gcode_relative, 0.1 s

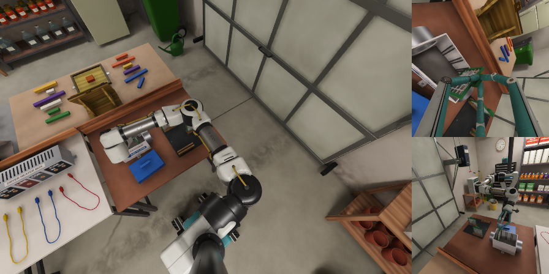R 693 -14 1017, 71 -29 -64, 10 -86 50, 7, tips 0 -9 200, 6 3 198, -12 7 202. Camera 43 -45 1889, 33 -29 -90, -65 -76 0

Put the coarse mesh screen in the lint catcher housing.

G91 G1 X-0.6 Y0.5 Z-13.2 A0.0 B0.0 C0.0 S0.0
